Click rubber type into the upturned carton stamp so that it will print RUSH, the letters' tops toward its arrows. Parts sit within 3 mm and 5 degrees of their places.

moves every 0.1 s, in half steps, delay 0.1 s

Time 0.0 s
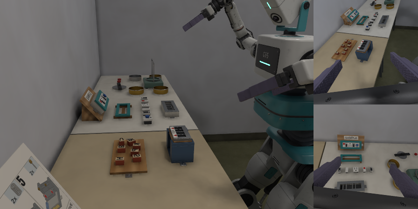C518 R537513617420559508509499600128e631529641 L569549418454553571585503553128e651568374

hold
B505500500
B518500500
B533500500
B546500500
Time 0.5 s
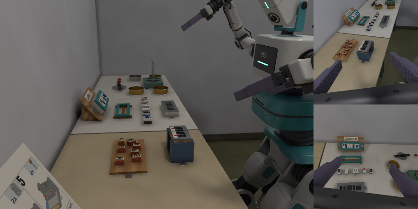C518 R535512617419559508509499600128e628529641 L566548418454553571585503553128e648568374

B551500500
B549500500
B539500501
B524500501
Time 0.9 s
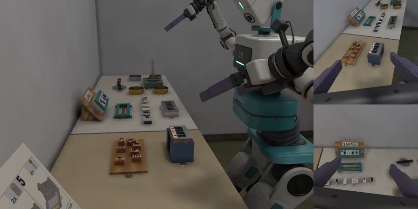C518 R510513617420559508509498600128e607529641 L542549418454553571585503553128e627568374

hold
hold
hold
hold
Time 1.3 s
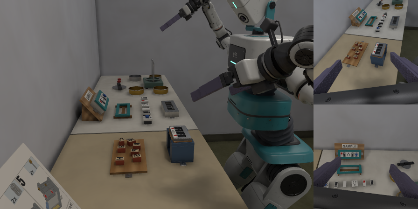C518 R507513617420559508509498600128e601529641 L539549418454553571585503553128e621568374

hold
hold
hold
Le490508500
Le476520503
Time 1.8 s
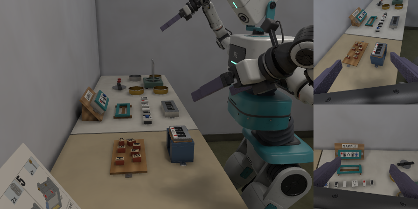C518 R507513617420559508509499600128e601529641 L539549418454553571585503553128e621568374

Le467526506
Le465528507
Le463526508
Le463526508
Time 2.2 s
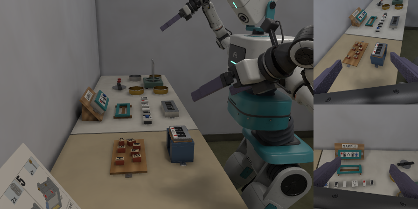C518 R507513617420559508509499600128e601529641 L539549418454553571585503553128e615573376

Le460524508
Le456524510
Le455522512
L491506506498500499460e456518510
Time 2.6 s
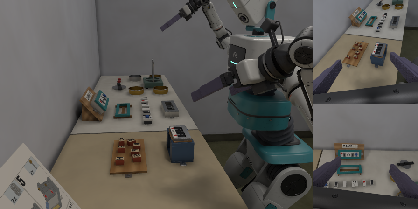C518 R507513617420559508509498600128e601529641 L539549418454553571585503553128e606579378

L474518519494502498460e467508506
L451530534488504496460
L429544548479506495500
L424552552475508494460
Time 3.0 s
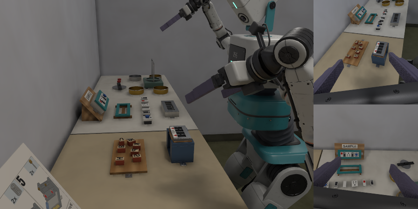C518 R507513617420559508509498600128e601529641 L535551421455556570585504552120e599580378

L434546544476508493460
L445540537480508493477
L450536536479508495500
L456532530482506494500e479410475
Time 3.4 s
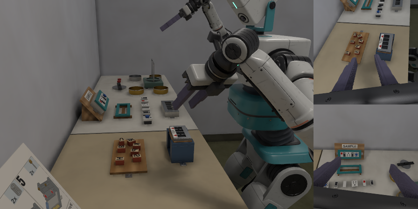C518 R507513617420559508509498600128e601529641 L519563432464572560589507544046e595565371

L466528520488504496500e475446490
L470524515490504497500e458488504
L470522518488504496500e437522516
L471520521488504496500e432530523
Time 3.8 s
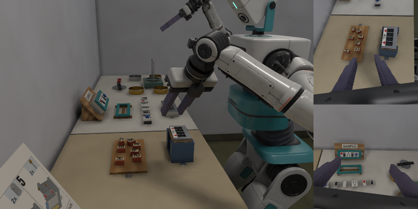C518 R507513617420559508509498600128e601529641 L511569437470580552592508539046e588552368

L473522520488504496500e437530526
L468528521486506495500
L446552535476512488500
L424574552467516484500
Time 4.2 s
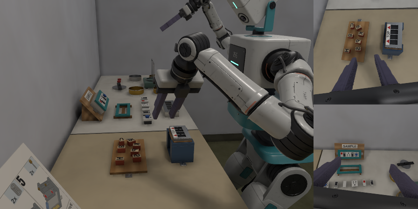C518 R507513617420559508509498600128e601529641 L504575442475585546593509535046e572559375

L419588558466518483500e381498587
L426592553469516485500e404480579
L435590542474512489500e430486571
L447586533481510492500e450500563
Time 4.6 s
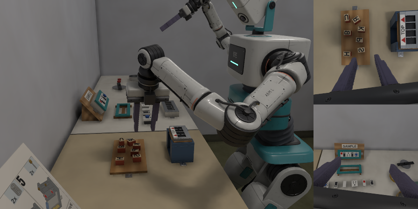C518 R507513617420559508509498600128e601529641 L488593454492596526598503521046e547559393

L464572523e474516543
L478554514498500499500e492518521
L491532506
L497514500
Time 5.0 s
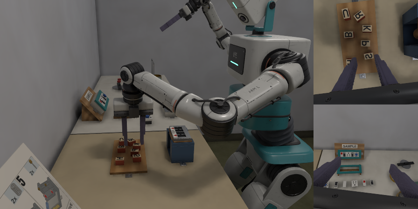C518 R507513617420559508509498600128e601529641 L480608459498599517599499516046e539561404

L500506500
hold
hold
L500502500
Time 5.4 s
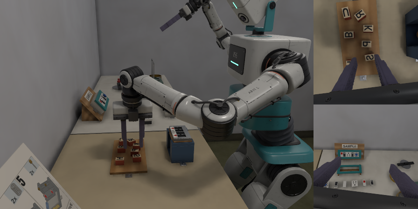C518 R507513617420559508509498600128e601529641 L479610459497598517599500516046e539561404

L507516500500498500500
L514530500499496502500
L513536502
L510534503
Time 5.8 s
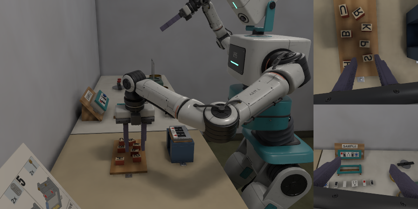C518 R507513617420559508509499600128e601529641 L481615459496599517598500518046e541563403

L504528501
L502524501
L500518500
L500514500500500500468
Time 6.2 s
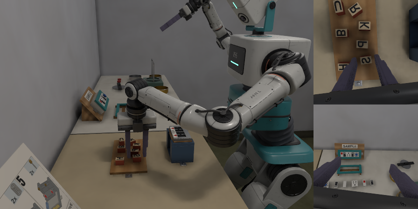C518 R507513617420559508509499600128e601529641 L482621460496599517598500518046e543566402

hold
hold
hold
hold
